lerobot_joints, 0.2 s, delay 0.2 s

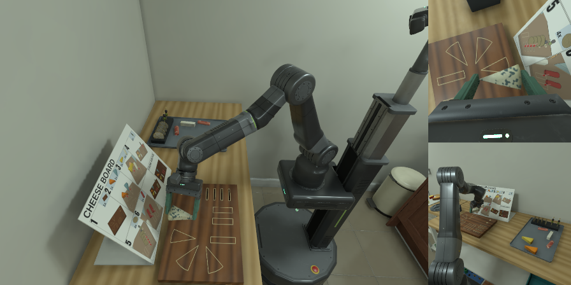R joints -27 42 65 30 55 -64, 621 327 109, 11 51 -85, 98 -20 0, 83. Torso joints 412. Base. Camera 516 774 782, 0 -78 -63, -100 -2 2
{"j1.pos": -27.2, "j2.pos": 42.3, "j3.pos": 64.6, "j4.pos": 29.6, "j5.pos": 55.5, "j6.pos": -64.3, "grip.pos": 76, "t1.pos": 411.9, "forward.pos": 0.0, "left.pos": 0.0, "turn_left.pos": 0.0}

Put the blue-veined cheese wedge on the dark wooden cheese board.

{"j1.pos": -29.6, "j2.pos": 46.7, "j3.pos": 61.0, "j4.pos": 31.3, "j5.pos": 56.7, "j6.pos": -68.6, "grip.pos": 72, "t1.pos": 411.9, "forward.pos": 0.0, "left.pos": 0.0, "turn_left.pos": 0.0}
